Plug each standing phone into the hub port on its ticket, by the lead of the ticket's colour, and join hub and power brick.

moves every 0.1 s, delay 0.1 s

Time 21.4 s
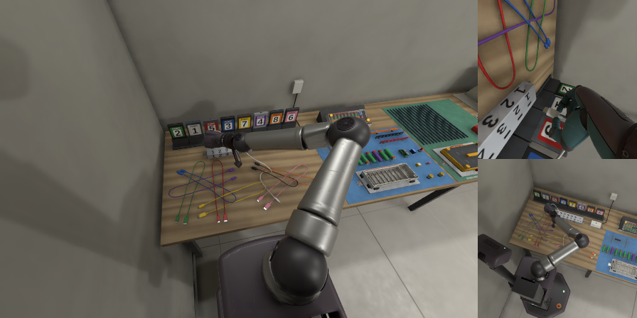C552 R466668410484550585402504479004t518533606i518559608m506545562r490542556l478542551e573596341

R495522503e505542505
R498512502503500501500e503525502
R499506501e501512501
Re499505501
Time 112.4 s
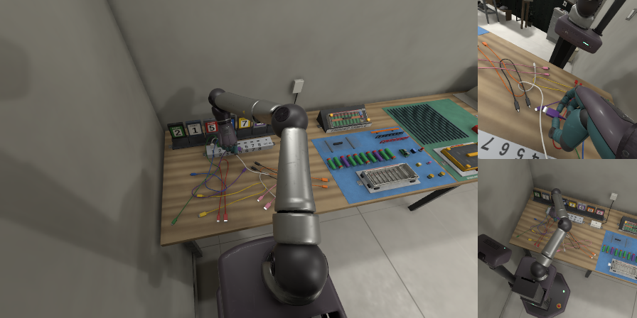C552 R496662391517598504509502400004t518533606i519559608m507545562r490543555l478542550e535587351

R507473514501519518500t501515492
R506476514502519517500t501510495i501488493
R505479514504519517500
R504482514505519517500e535501492
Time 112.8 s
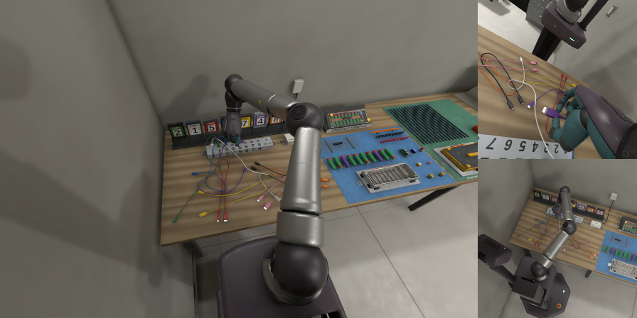C552 R497653396499600503488503401004t518533607i520559608m507545562r490543555l478542551e544585349

R503486513506519517500e540508492
R503489513506519517500e544517492
R502492513507519517500e546523492
R502495513508519516500e546527490
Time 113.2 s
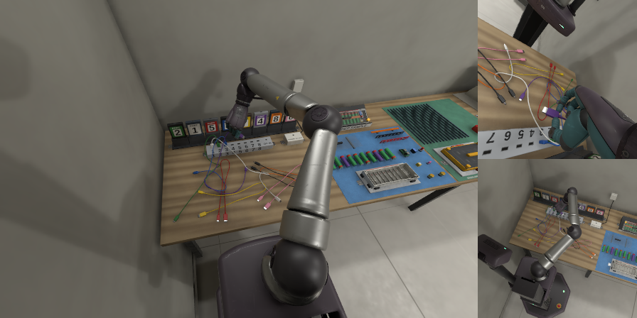C552 R497648400483598511467505406004t519533607i519559608m507545562r490543555l478542551e556586347

R501497512509519516500e545528488
R500500511510519515500e542526486
R499502511511519515500
R498505511511519514500
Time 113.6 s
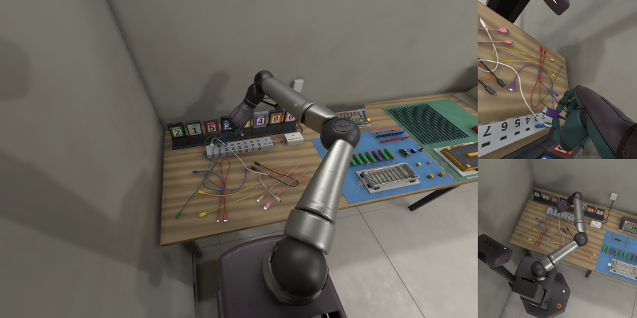C552 R497648406469591527445506417004t519533607i519559608m507545562r490543555l478542551e573596341

R498508510512519513500i501489493
R497511509513518513500t502512494i502487492
R496514508514518512500t502515492i503485490
R495517508514519511500t502517491i504483489
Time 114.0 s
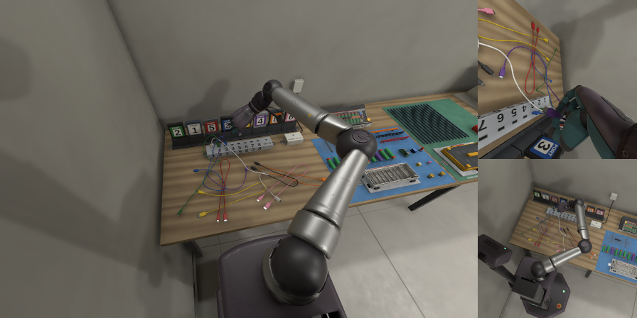C552 R496649410465583543430507429004t519533607i518559608m507545562r490543555l478542551e581599337

R494520507514519511500t502519489i503481487
R494523506515519510500t502521488i504480486
R493526505516519509500t502522486i505479485
R492528505516519508500
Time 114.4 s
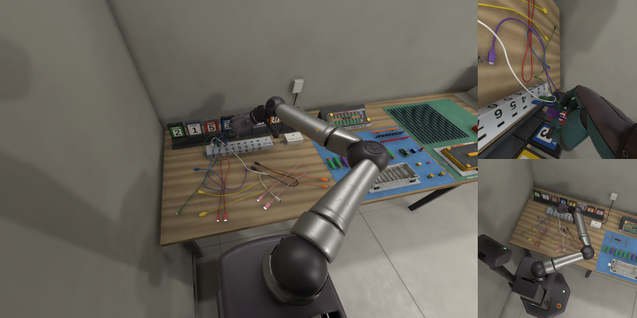C552 R494655413467571561417508445004t520533607i518558608m507545562r490543555l478542551e589605331

R491530504517519507500
R491530503516518506500
R491529501515516505500
R492524500513513504500
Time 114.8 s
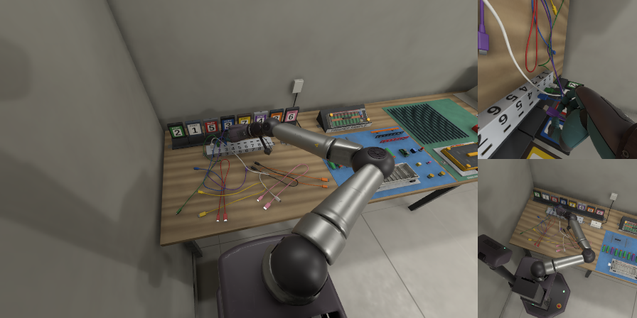C552 R492664416477557579407509465004t520533606i518558608m507545562r490543555l478542551e591607329

R494518500510510503500t501519490i505480487
R497511500507506502500i505480486
Rt500517491i504481487
R500502499502502501500t500513494i503485490
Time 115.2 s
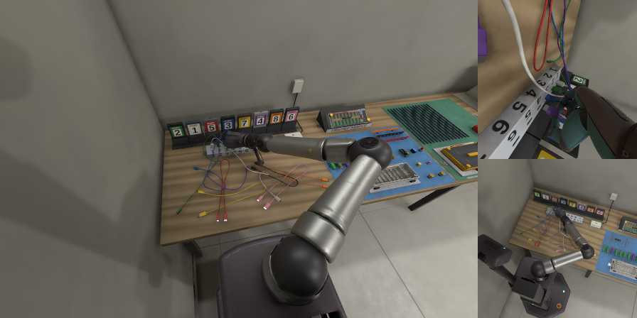C552 R490671417485547587403509478003t520534606i518558608m507545562r490543555l478542551e587600332

Rt499509496i502489493m500500499l500500499
Rt500508496
Rm500500501
Rt500509496m500500501l500500501
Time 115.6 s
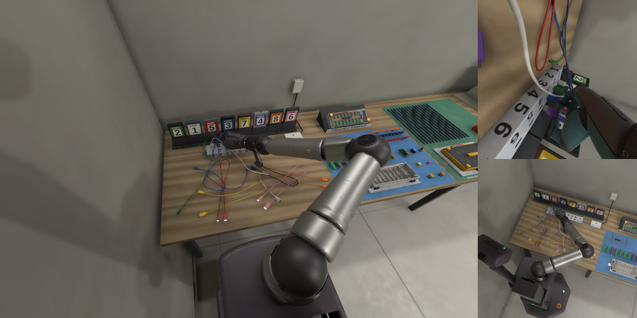C552 R490671417486545588402509480004t520533606i518558608m507545561r490543555l478542550e586599332

hold
hold
hold
R500499499501500500500
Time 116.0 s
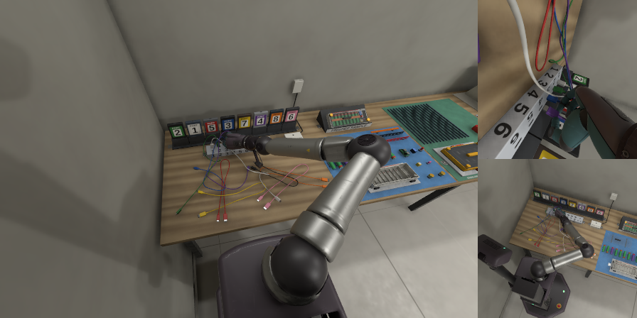C552 R490671417486545588402509480004t520533606i518558608m507545562r490543555l478542551e586599333

R501500500503500501500
R501501500505501502500
R502502500507501503500
R501502500507501503500
R501501499506501502500
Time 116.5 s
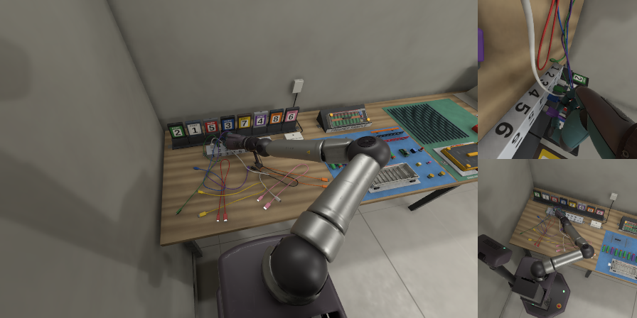C552 R491671417486541590402508481004t520533606i518558608m507545562r490543555l478542551e587601332

R501501499
hold
hold
hold
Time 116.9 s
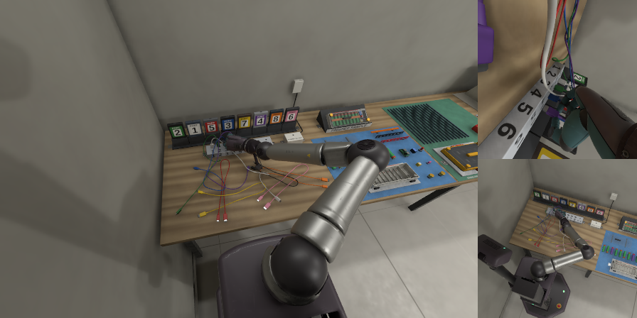C552 R491672417486536592402508482004t519533606i518558608m507545562r490543555l478542551e588603332

R500500499501501502500
R500501499501501504500
R500502499
R500504499
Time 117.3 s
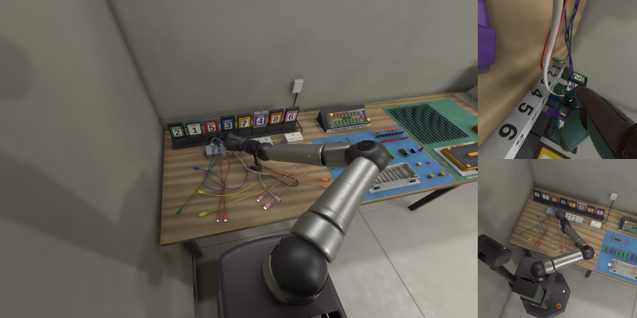C552 R491672417486536592402506483004t519533606i518558608m507545562r490543555l478542551e588605332

R500504500
hold
R500502499
Rt501510496i503488493
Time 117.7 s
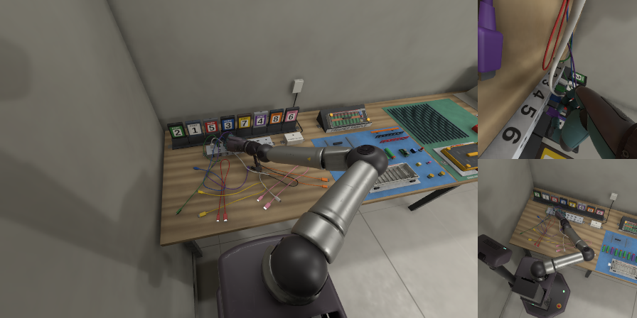C552 R491673417485535593402504483004t519533606i518558608m507545562r490543555l478542551e589608331

Rt501512495i503486491
R500502499500500500500t501515493i502484489
Rt501519489i501482489
R499502499t501521487i503480487
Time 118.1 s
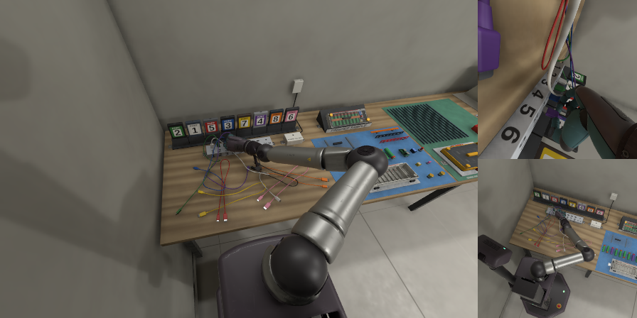C552 R491673417485535593402504483004t519533606i519558608m507545562r490543555l478542551e589609331

Rt502523486i504478485
Rt503522487
hold
R498501498
